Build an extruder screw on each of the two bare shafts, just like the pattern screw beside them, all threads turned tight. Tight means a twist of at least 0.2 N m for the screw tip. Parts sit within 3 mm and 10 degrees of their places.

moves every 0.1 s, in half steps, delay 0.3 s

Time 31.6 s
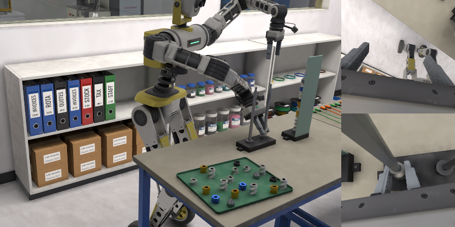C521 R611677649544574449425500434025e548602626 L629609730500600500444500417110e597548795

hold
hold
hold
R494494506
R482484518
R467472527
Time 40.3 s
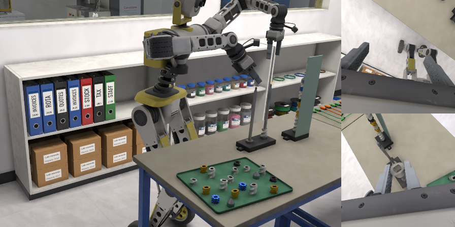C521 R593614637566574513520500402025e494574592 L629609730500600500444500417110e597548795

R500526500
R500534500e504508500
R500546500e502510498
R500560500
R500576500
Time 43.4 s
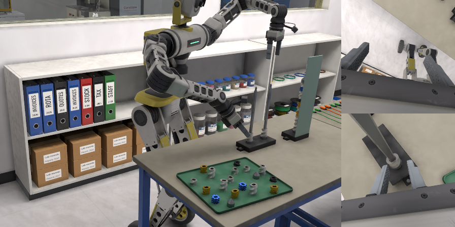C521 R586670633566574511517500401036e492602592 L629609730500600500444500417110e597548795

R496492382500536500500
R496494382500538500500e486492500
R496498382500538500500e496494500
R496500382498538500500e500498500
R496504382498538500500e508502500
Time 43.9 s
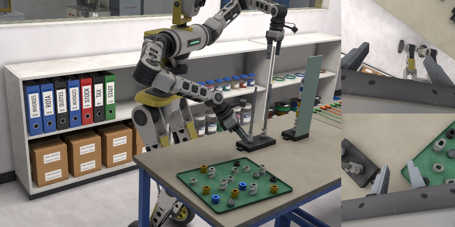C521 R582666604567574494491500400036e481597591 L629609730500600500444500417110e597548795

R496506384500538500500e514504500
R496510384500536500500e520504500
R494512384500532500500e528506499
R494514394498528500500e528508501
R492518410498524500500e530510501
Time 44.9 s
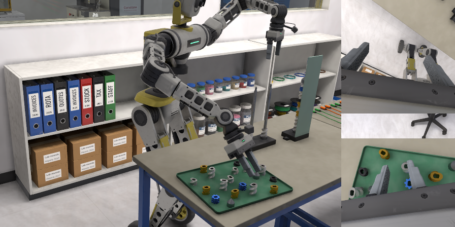C521 R579671544551574457436501423036e490599591 L629609730500600500444500417110e597548795

hold
R500522500
R500544500
R500552500
R500546500
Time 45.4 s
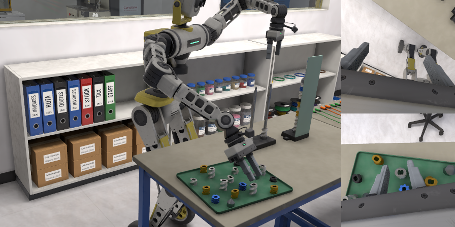C521 R578672542551574456434500425036e491599591 L629609730500600500444500417110e597548795

R500534500
R502520500
R500510500
hold
hold
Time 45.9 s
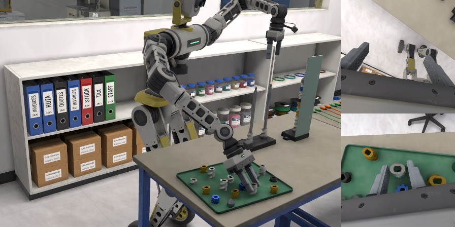C521 R578684542550574456434500425036e495606593 L629609730500600500444500417110e597548795

R500500500500500500464
hold
hold
hold
R500498500
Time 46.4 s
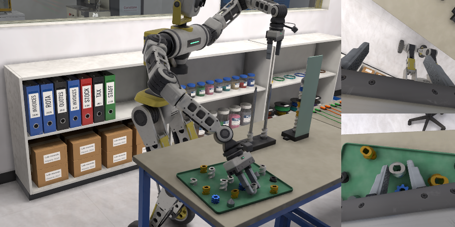C521 R578684542550574456434500425025e495606593 L629609730500600500444500417110e597548795

R500486500
R502470502
R506452508
R510438516e486466492
R525428534e488462494
R535424549e494466496
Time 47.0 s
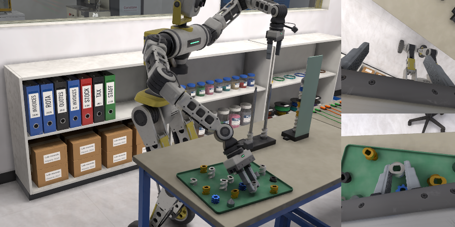C521 R579682542551574456434500425025e494604592 L629609730500600500444500417110e597548795

R541422561498502496500e496474498
R539422563496502494500e498476498
R535424567492502492500e502480498
R531428571492502490500e502482498
R527428573492504488500 Le500498500
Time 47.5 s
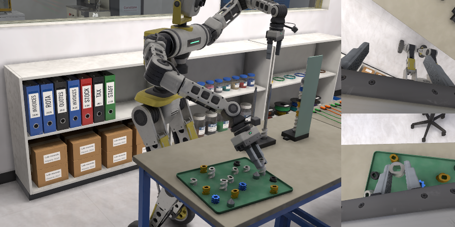C521 R587660554551573455434500425025e492595591 L629609730500600500444500417110e597548795

R523430576492504490500e514486502
R524432580492504492500e520488502
R518440582494502496500
R516436584496502496500
R514440588500504498500
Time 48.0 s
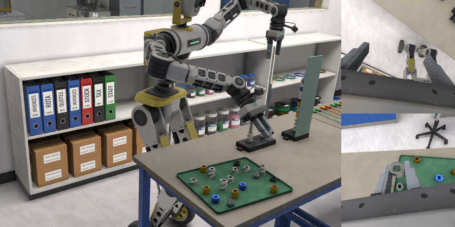C521 R594641574556564448432500427025e494590591 L629608730500600500444500417110e597548795

R510446590
R508448590502502504500e552466515
R506452592504502506500
R504456596506502508500
R502462600508500508500
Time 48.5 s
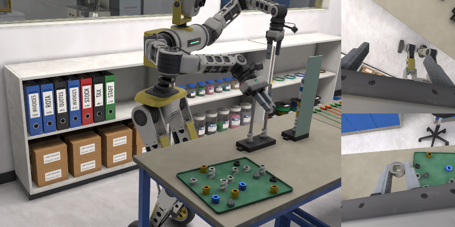C521 R597626595556562445430500429025e503586592 L629609730500600500444500417110e597548795

R502466602510500508500
R500474602510500510500
R500482602510500510500e565476543
R504492592508500508500e561480545
R505500578
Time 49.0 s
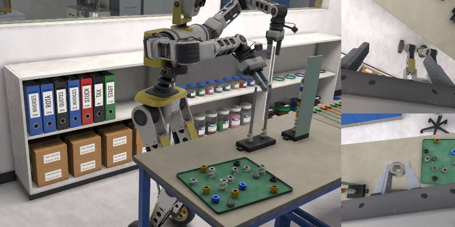C521 R598614624551569449429500430025e522577601 L629609730500600500444500417110e597548795

R505506556502500502500
R503508536e522492522
R502506518e508486512
hold
hold
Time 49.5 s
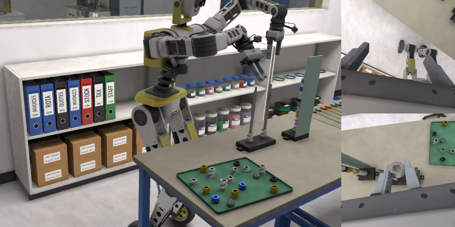C521 R599613645547574452429500430025e534574611 L629609730500600500444500417110e597548795

hold
R532500507
R560502515
R558506517
R538508509
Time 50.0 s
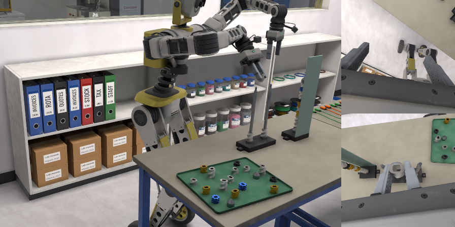C521 R600614646547574453429500430025e536573613 L629609730500600500444500417110e597548795

R518510504
R506514502
R502518500
R500522500
R498528500
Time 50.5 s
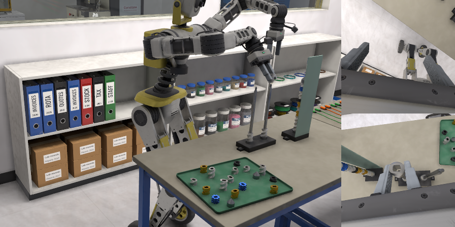C521 R611616649547574452429500430025e541575618 L629609730500600500444500417110e597548795

R500534500
R500546500
R500562500
R500578500
R500588500
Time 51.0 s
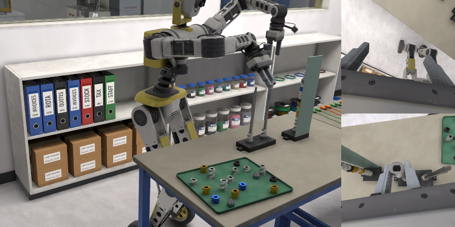C521 R611623649547574452429500430025e542579617 L629609730500600500444500417110e597548795

R500592500
R500594500
R500594500e504546508
R500590500e502542508
R498574500e504538512
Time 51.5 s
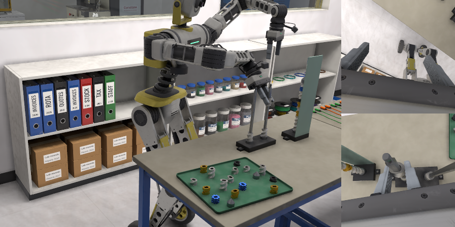C521 R611646649547574452429500430025e544592618 L629609730500600500444500417110e597548795

R498558500
R500536500
R500520500
R500508500
hold
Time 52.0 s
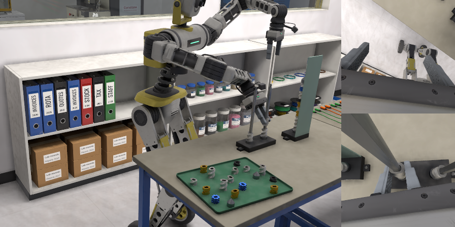C521 R611665649547574452429500430025e544600620 L629609730500600500444500417110e597548795

hold
R500500500500500500511
hold
hold
hold
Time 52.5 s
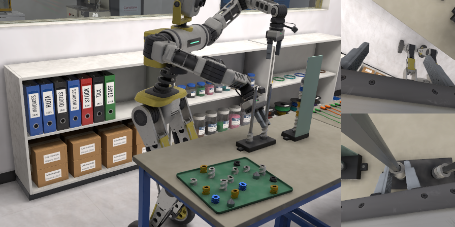C521 R611668649547574452429500430025e544602621 L629609730500600500444500417110e597548795

R498498502
R488488512
R474478520
R456470525500496500500
R438464521500492500500
R426456507502486502500
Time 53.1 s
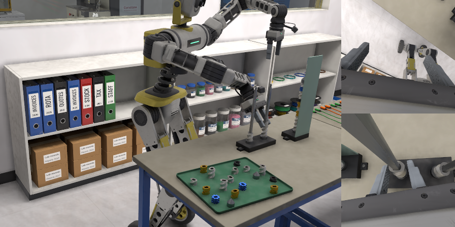C521 R609666651547574452429500430036e544601621 L629609730500600500444500417110e597548795

R422450493504482506500
R428446481508478512500e441446437
R437444473512478520500e429442437 Le500500500
R451446463514478524500
R461454455514478526500
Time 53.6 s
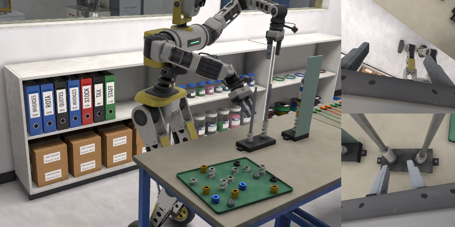C521 R591655653551577460438500422036e535592609 L629609730500600500444500417110e597548795

R473462443514476526500
R483470432512476524500
R494484420510474520500
R504498412508472518500
R514514408504470512500
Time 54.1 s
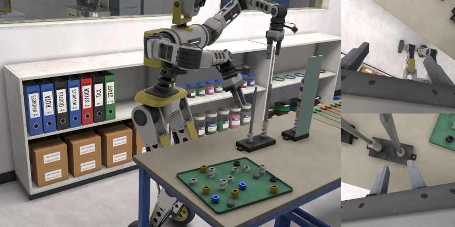C521 R580642641539590481456500410036e512582595 L629609730500600500444500417110e597548795

R520526408500468506500
R524536410498466498500
R526542413498468490500e474522495
R526546419498470482500e470526493
R525544426498472476500e472532497
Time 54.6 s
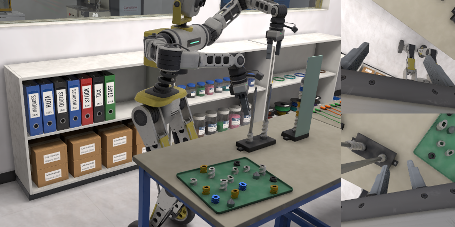C521 R583645617532595494482500402036e499586591 L629609730500600500444500417110e597548795

R525544434499476472500e470532497
R525546438501478470500
R523548438503478472500
R521546438503478472500
R515546440502482476500
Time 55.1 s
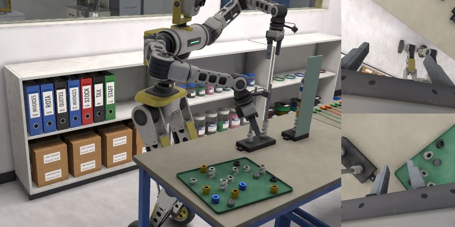C521 R590657597549587504507501400036e492594591 L629609730500600500444500417110e597549795

R511540446502486482500
R507530460500490490500
R501520472500492496500
R500510486
hold
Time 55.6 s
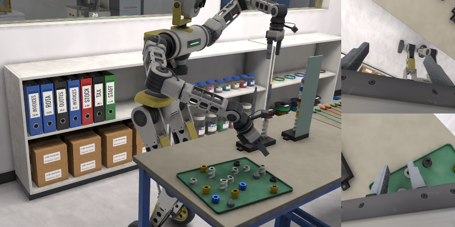C521 R594669581564575516523501403036e493606592 L629609730500600500444500417110e597549795

hold
hold
hold
R500520500
R502542500
R502552502
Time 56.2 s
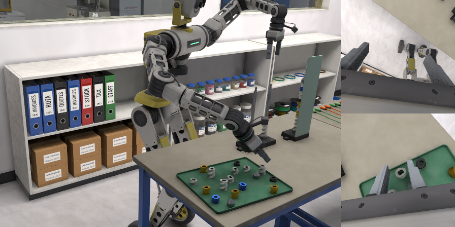C521 R594671578565574518526500403036e494608593 L629609730500600500444500417110e597549795

R500548500
R500536500
R500522500
hold
hold
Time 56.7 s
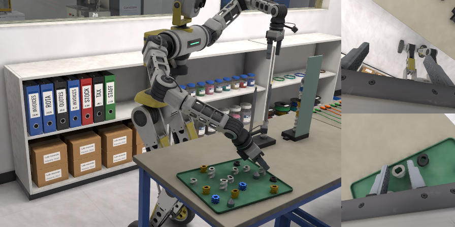C521 R594680578565574518526500404036e497613595 L629609730500600500444500417110e597549795

R500500500
R500500500498500500464
hold
hold
hold
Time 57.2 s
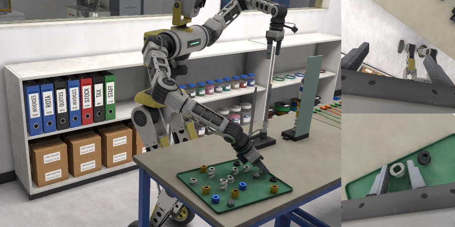C521 R594683578565574517526500403035e498615595 L629609730500600500444500417110e597549795

R500494500
R500482500
R500462504
R498446510
R497434526502500498500
R495424546502500496500
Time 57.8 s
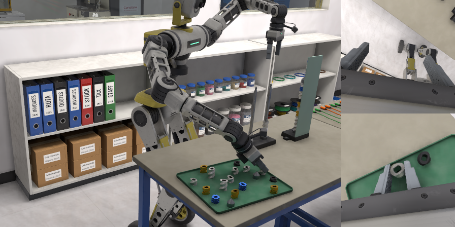C521 R594681578565574517526500403025e496612594 L629609730500600500444500417110e597549795

R493418558502500492500
R493416562506500484500
R495418562506500482500
R495418562506500484500
R495418564504502488500
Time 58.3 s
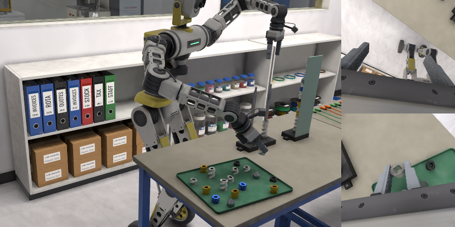C521 R593663587567572517525499403025e488604591 L629609730500600500444500417110e597549795

R493420562502502492500e478464498
R493422562500504500500
R493422560500504508500
R493422560498504514500
R493424560496504518500
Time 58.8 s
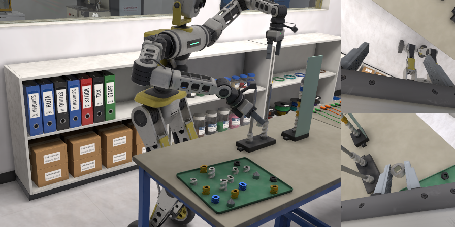C521 R591639606576562518524499403025e478593591 L629609730500600500444500417110e597549795

R495430556496504516500
R495438548498502514500
R495450538500502510500
R497464528
R498480516e510482504
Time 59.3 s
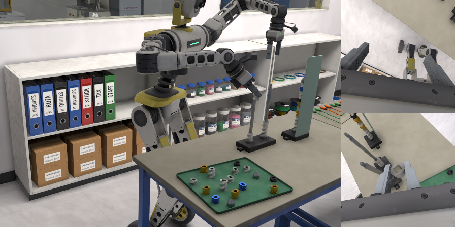C521 R590621620569571514520499402025e483586590 L629609730500600500444500417110e597549795

R500490506500500500500
hold
hold
R511502530
R521504558
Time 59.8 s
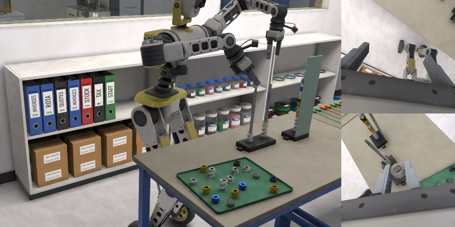C521 R589612626566574513519500402025e487581591 L629609730500600500444500417110e597549795

R521506558
R515508538
R506512518
R502514506
R500516500
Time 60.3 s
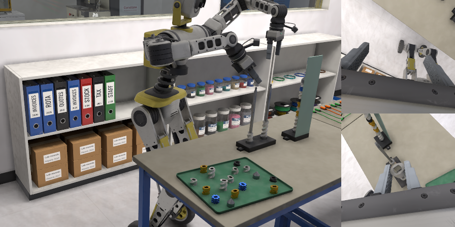C521 R593613636566574513519500402025e496579592 L629609730500600500444500417110e597549795

R498520500
R498528500
R500536500
R500546498
R500560498e500524498
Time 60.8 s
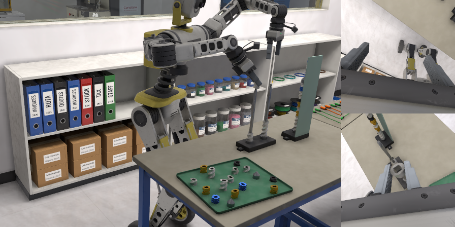C521 R593617638566574513519500402025e496581592 L629609730500600500444500417110e597549795

R500578500e502530498
R500588500e504538498
R500594500e506544502
R500594500e506544502
R500594498e506546504
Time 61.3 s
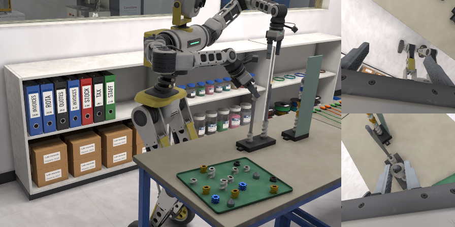C521 R593635638566574513519500402025e497589591 L629609730500600500444500417110e597549795

R500590500e504546504
R500576500
R498558498
R498536500
R500520500
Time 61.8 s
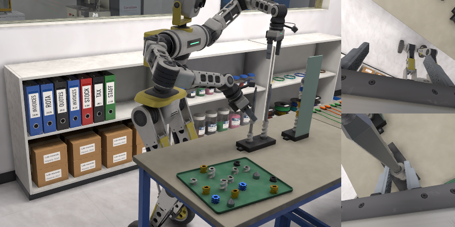C521 R593660638566574513519500402025e499602592 L629609730500600500444500417110e597549795

hold
R500502500
hold
hold
R500500500500500500511
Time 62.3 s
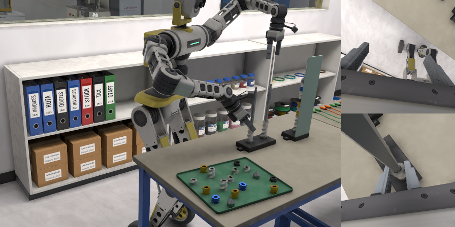C521 R593667638566574513519500402025e499605593 L629609730500600500444500417110e597549795

hold
R500500500
hold
R490494498
R474482495
R464472481500504500500
R461470457500510500500
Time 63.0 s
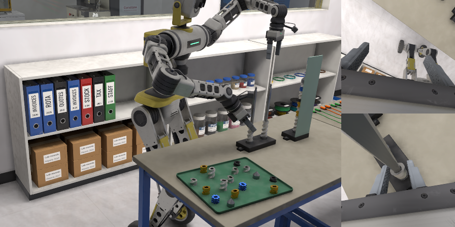C521 R593667638566574513519500402036e498605593 L629609730500600500444500417110e597549795

R473476431500520500500e448476493
R490486410500530500500e464482497
R506498402500536502500e482492498
R512502404500538500500e494500500
R512504410500538500500
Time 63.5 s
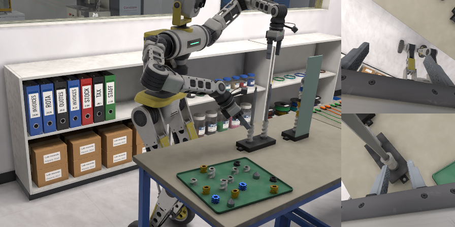C521 R585660626567574505508500400036e486600591 L629609730500600500444500417110e597549795

R512506416500538500500
R514506420498538500500
R514508422498538500500
R512508422500538500500
R513510424500538500500
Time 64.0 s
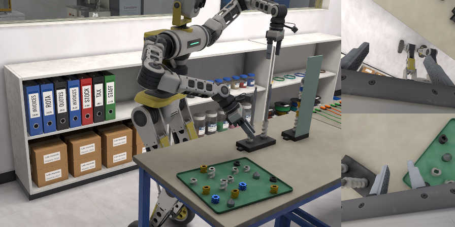C521 R588661601564574482473500404036e486601591 L629609730500600500444500417110e597549795

R513512424500538500500
R515512424500536500500e538506505
R514512422498536500500e538502505
R512514420498538500500
R512516416500538500500
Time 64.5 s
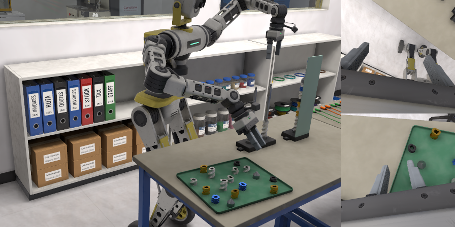C521 R591663582555575463444500417036e492603592 L629609730500600500444500417110e597549795

R514518412500538500500
R512522414498536500500
R510524422498530500500
R507520436500522500500
R503516454500514500500
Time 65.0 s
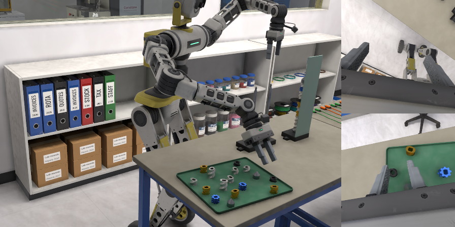C521 R595668557537575445417500444036e508607596 L629609730500600500444500417110e597549795

R501510472498508498500
hold
R500500498500500500500
hold
hold
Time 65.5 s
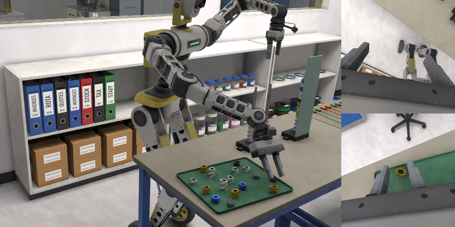C521 R597673544528574439409500458036e516610599 L629609730500600500444500417110e597549795

R502520500
R502542498
R500552500
R500546500
R500536500
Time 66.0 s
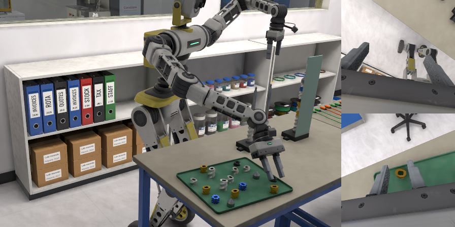C521 R597674544528574439409500458036e516611600 L629609730500600500444500417110e597549795

R500522500
hold
R500502500
hold
R500500500500500500464
